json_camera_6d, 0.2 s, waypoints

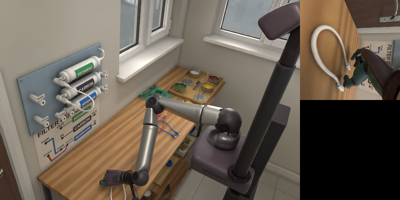R -200 407 1311, -24 18 95, -96 7 -26, 38, tips 15 10 115, 15 83 115, 6 43 74, -10 40 66, -21 39 60. Camera 1108, 9 -82 -57
{"arm": {"position": [-0.200, 0.407, 1.311], "rotation": [0.117, 0.981, -0.156, -0.963, 0.074, -0.258], "gripper": 0.038, "thumb": [0.015, 0.010, 0.115], "index": [0.015, 0.083, 0.115], "middle": [0.006, 0.043, 0.074], "ring": [-0.010, 0.040, 0.066], "little": [-0.021, 0.039, 0.060]}}

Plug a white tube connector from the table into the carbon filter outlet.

{"arm": {"position": [-0.203, 0.405, 1.317], "rotation": [0.116, 0.981, -0.155, -0.963, 0.073, -0.258], "gripper": 0.031, "thumb": [0.016, 0.016, 0.107], "index": [0.016, 0.078, 0.108], "middle": [0.006, 0.043, 0.074], "ring": [-0.010, 0.040, 0.066], "little": [-0.021, 0.039, 0.060]}}
